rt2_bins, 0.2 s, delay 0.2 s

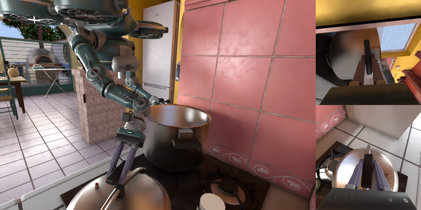R 386 -490 167, -1 -71 -71, -100 1 0, 30. L 376 49 208, 69 -73 0, 0 0 100, 16. Camera 608 -795 486, -32 91 -28, 94 34 4

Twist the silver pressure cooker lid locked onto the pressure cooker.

0 129 128 140 128 128 130 255 128 128 128 128 128 128 254
